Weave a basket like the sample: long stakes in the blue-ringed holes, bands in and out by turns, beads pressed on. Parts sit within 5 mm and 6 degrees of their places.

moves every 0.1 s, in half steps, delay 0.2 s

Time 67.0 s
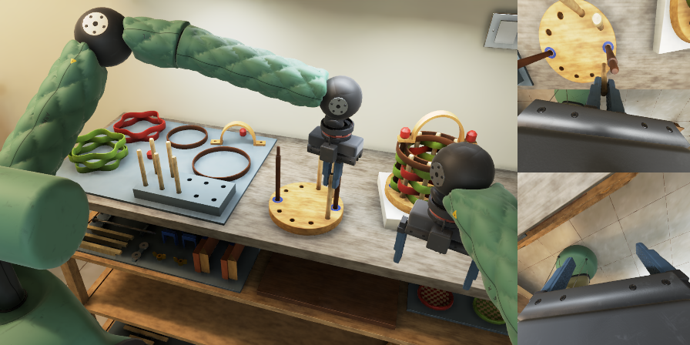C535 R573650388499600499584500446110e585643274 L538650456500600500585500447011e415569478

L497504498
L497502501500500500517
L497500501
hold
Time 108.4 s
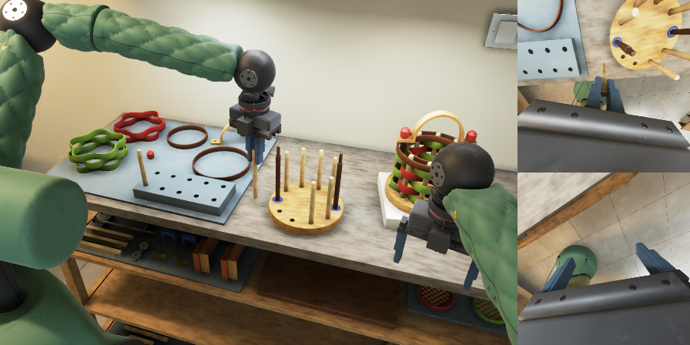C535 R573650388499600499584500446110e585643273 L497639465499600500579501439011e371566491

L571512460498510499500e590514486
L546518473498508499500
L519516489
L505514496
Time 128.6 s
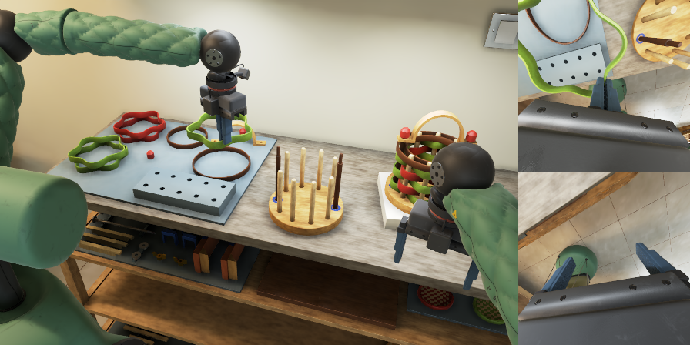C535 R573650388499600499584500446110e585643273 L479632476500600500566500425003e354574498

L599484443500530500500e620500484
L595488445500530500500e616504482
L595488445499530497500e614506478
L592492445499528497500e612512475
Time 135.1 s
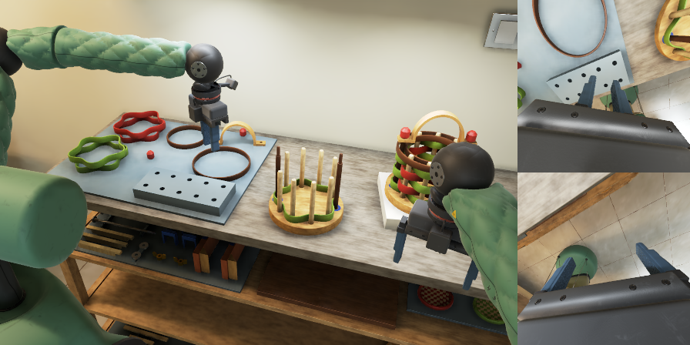C535 R573650388499600499584500446110e585643273 L464644492500600500558500419028e340585504

L409512575500484500500e422540499
L409514575500484500500e424540496
L408514576502484501500e426540493
L412514574502486501500e433538493
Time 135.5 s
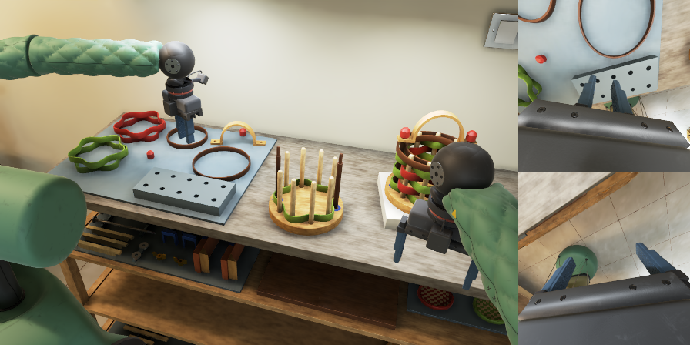C535 R573650388499600499584500446110e585643273 L446647508500600500567500426028e321593504

L411514576500484500500e436542492
L410516577500484500500e437542490
L411514576500484500500e444542490
L412514577502484501500e450538489
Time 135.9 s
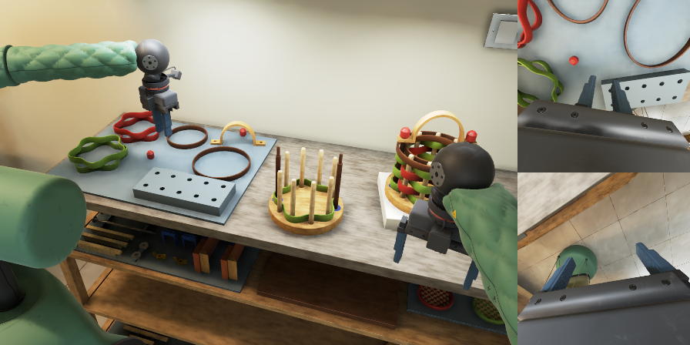C535 R573649388499600499584500446110e585643273 L428651524501600500575499434028e305601502

L414514578502484501500e454536490
L413514579502484501500e457536489
L413514579500484500500e463534491
L415514581500484500500e470528490
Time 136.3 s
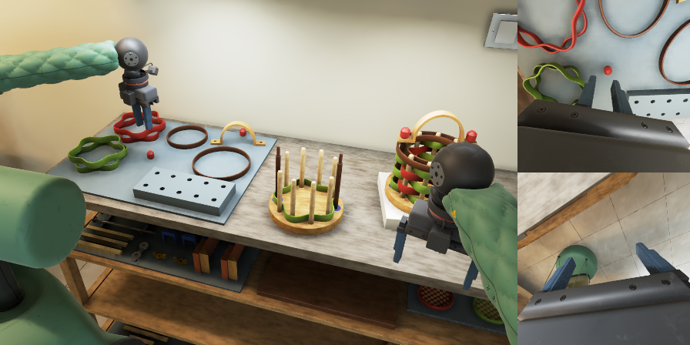C535 R573649388499600499584500446110e585643273 L410654540500600500582500443028e292609499

L419512581500484500500
L419514586502484501500
L421514585502486501500
L427516584502486501500e494514501
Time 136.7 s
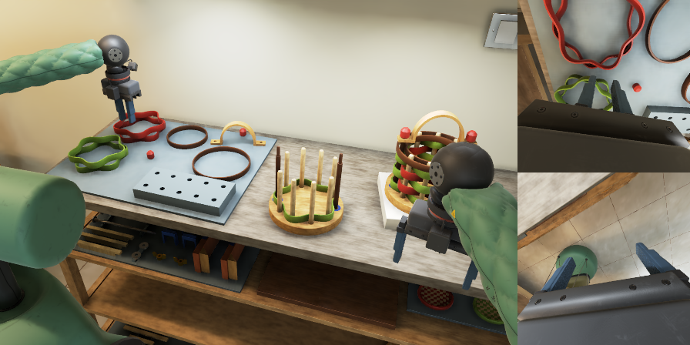C535 R573649388499600499584500446110e585643273 L393658557500600499588499453028e284616496

L447518563502488501500e502506504
L467518543502492501500e506504506
L484518521e507506507
L494514506e507500504
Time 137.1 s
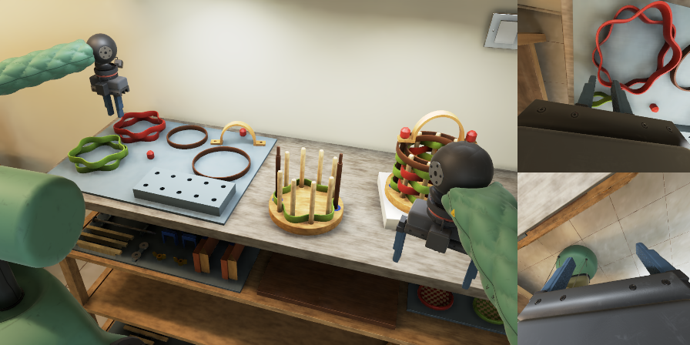C535 R572649388499600499584500446110e585643273 L380662572500600500592500461028e280620495

Le505500503
hold
hold
L500498500
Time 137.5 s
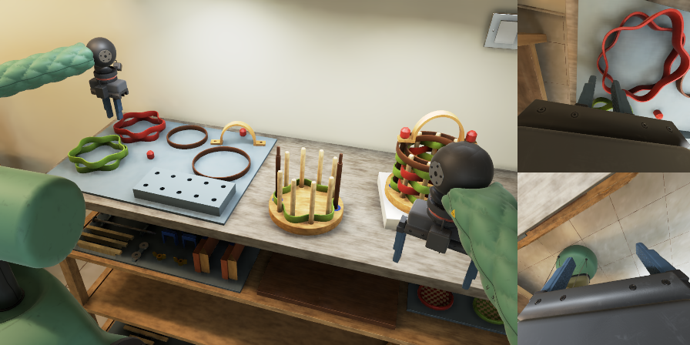C535 R573649388499600499584500446110e585643273 L379664574500600500592500462028e280621495

L500500500
L499510497
L500520496
L499528497
L499526497
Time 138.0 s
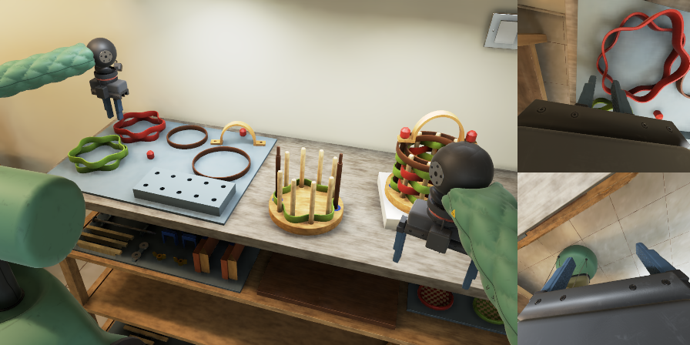C535 R573649388499600499584500446110e585643273 L379665574500600500592500462028e280622495

L499516497
hold
hold
L498496499500498500472
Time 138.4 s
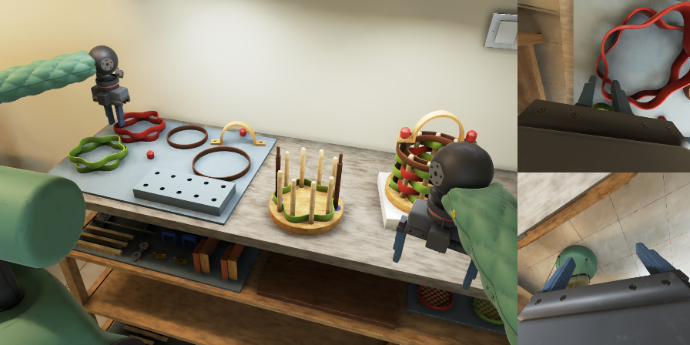C535 R573649388499600499584500446110e585643273 L379671574500600500592501462028e280624496

hold
hold
hold
hold
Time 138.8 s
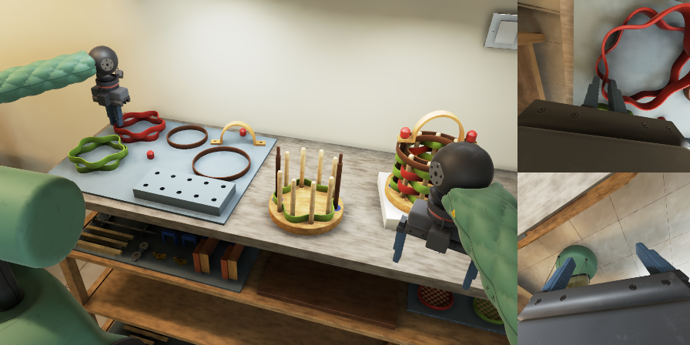C535 R573649388499600499584500446110e585643273 L379671574500600500593501462006e280624496

hold
hold
L501498498
hold
L501496498
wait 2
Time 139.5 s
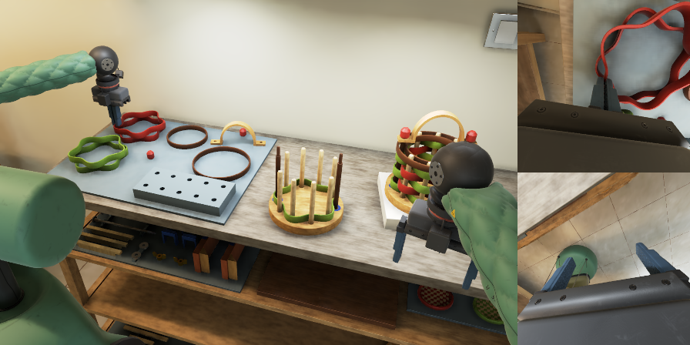C535 R573649388499600499584500446110e585643273 L379671574499600500593501462003e280624496

L499480497
L502464494
L515454484501498498500
L533456471500492500500e522472507
L556460450500486500500e530466510
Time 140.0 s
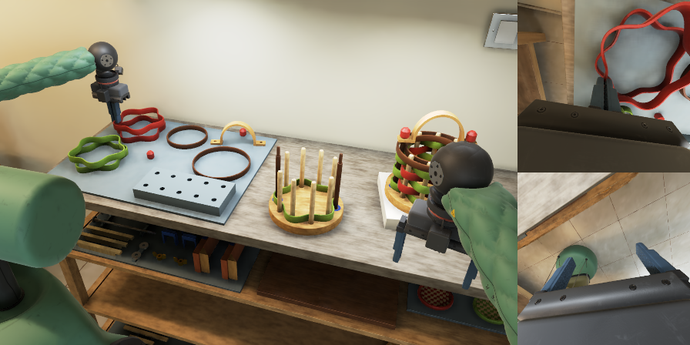C535 R572649388499600499584500446110e585643273 L380667573500600500593500463003e280623496

L576464435500482500500e536466514
L585468427500480500500e541468517
L588468423498480499500e547458516
L585470424498480499500
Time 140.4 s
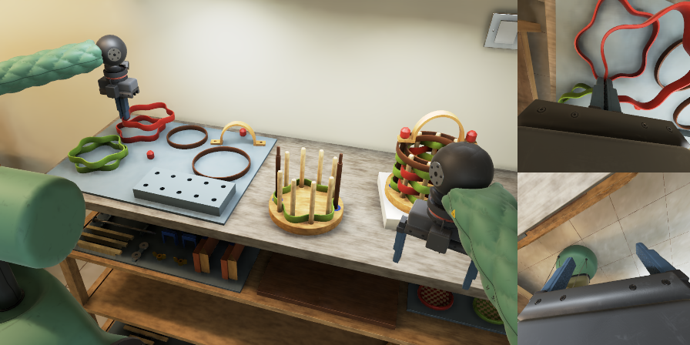C535 R573649388499600499584500446110e585643273 L392659563499600501596501472003e284617497

L585468424498480499500
L585470427500480500500e557456515
L587470425501480498500e562452514
L587470425501480498500e563452512
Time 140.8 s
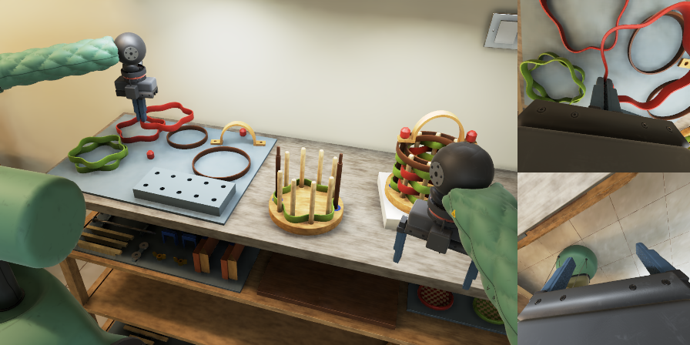C535 R573649388499600499584500446110e585643273 L410653547499600500599501487003e292609499

L587470425498478499500e568454513
L584470426498480499500e572454511
L583470427498480499500e574454507
L584468426501480498500e578452505
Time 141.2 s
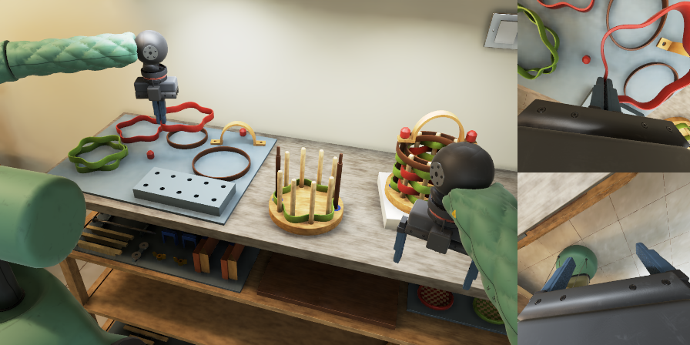C535 R573649388499600499584500446110e585643273 L429648532499600500600501502003e304599501

L584470426501480498500e582452503
L587470425500480500500e585450500
L584470426498480499500e588452497
L585468427498480499500e590452494
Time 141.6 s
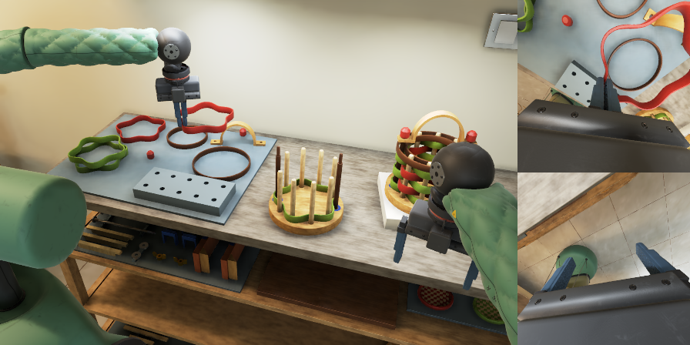C535 R573650388499600499584500446110e585643273 L446642517499600501599501516003e319589501

L583470427501480498500e590454489
L583470427501480498500e591456488
L585470424499478497500e596456484
L585468424498478499500e598458480
